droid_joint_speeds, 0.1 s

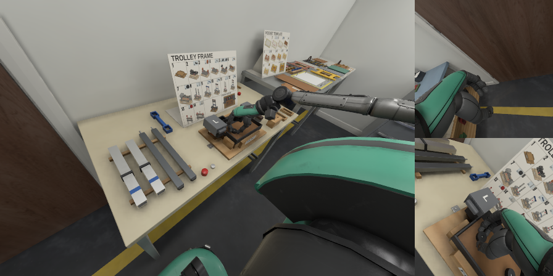R joints 67 118 -74 112 126 -37 -43, 390 -495 826, 0 0 -100, 93 37 0, 16, tips 15 33 124, 24 64 125, 6 63 125, -10 41 61, -21 40 55. L joints -34 61 72 127 65 -86 33, 391 497 929, 0 0 -100, -90 -44 0, 31, tips 15 -24 125, 24 -70 125, 6 -70 125, -10 -40 66, -21 -39 60. Torso joints 157. Base. Head -42 34. Camera 169 -59 1200, 46 -55 -69, -65 -74 16

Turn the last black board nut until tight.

[-0.31, 0.16, 0.15, 0.23, -0.32, 0.40, 0.78, 0.99, -0.001, -0.002, 0.010, 0.000, 0.000, 0.000, 0.006, 0.010, 0.010, 0.000, -0.001, -0.015, -0.003, 0.010, -0.012, 0.00, 0.01, 0.00, 0.01, 0.00, -0.01, 0.01, 0.68, 0.000, 0.000, 0.000, 0.000, 0.000, 0.000, 0.000, 0.000, 0.000, 0.000, 0.000, 0.000, 0.000, 0.000, 0.000, 0.000, 0.000, 0.000, 0.00, 0.00, 0.00]
